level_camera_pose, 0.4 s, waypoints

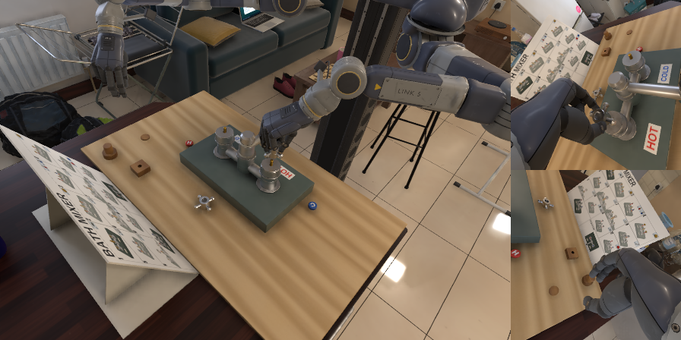R -329 524 777, 0 100 0, 4 0 -100, 33, tips 15 23 125, 24 71 126, 6 71 125, -10 40 66, -21 39 60. L 84 524 568, -2 100 0, 100 2 3, 9, tips 15 -31 124, 16 -64 126, 6 -45 63, -10 -42 56, -22 -42 51. Base. Camera 713, 5 73 68, 100 -7 0
R418631444500600500504500400033t500500500i500500500m500500500r500500500l500500500 L521631392498600500600502503009t500500500i500500500m500500500r500500500l500500500 B500500500

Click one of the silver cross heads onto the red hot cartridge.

Rr500501500 L521633391496600501600504504000t504465483i507536482
